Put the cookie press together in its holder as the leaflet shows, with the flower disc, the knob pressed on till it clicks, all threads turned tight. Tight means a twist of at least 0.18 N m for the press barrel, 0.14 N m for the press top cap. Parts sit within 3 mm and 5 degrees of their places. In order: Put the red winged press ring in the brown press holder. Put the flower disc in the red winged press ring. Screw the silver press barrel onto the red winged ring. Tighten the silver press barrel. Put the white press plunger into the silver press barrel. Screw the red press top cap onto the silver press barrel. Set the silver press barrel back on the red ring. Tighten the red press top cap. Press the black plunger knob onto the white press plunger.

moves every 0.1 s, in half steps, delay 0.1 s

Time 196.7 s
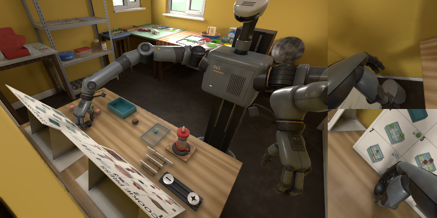C539 R392660413500600500455500411030t517523623i526570625m506569624r487540564e475581472 L580612308495600492501508600069t517496624i527411625m506411625r487460567e672556350

R500456500t502525493r500500497
R499446502r500500497
R500448500
R500460500r500501497
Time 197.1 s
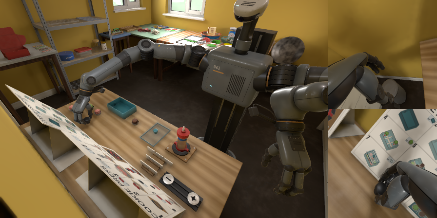C539 R392652413500600500455500411029t516523623i526569625m506569624r487540561e476577474 L580612308495600492501508600069t517496624i527411625m506411625r487460567e672556350

R500478500
hold
Rt504525492r500501499
hold
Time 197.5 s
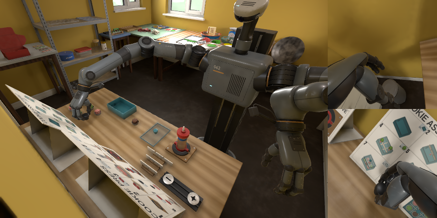C539 R392646413500600500455500411029t516523623i526569625m506569624r487541558e476574475 L580612308495600492501508600069t517496624i527411625m506411625r487460567e672556350

R504496498
R518478495499496502500
R534458490498492506500
R558450479494490515500
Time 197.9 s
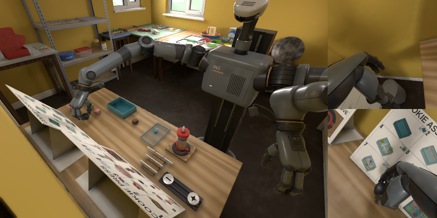C539 R394645413499600500456500410029t517523623i526569625m506568624r487542557e476573477 L580613308496600492501508600069t517496624i527411625m506411625r487460567e672556350

R578452471490486525500
R591456456486480527500
R596460442485476526500e525468551
R597466434489472519500e517474524
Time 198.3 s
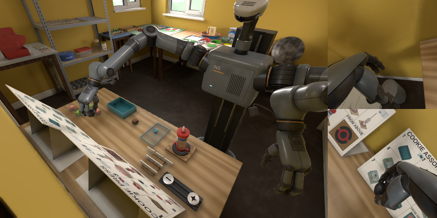C539 R408634406484598492467487406029t517523623i526569625m506568624r487542557e481563492 L581612309495600492501508600069t517496624i527411625m506411625r487460567e671556350

R595470430496470509500
R594474431501472503500
R598476436503472499500
R605478444501472498500
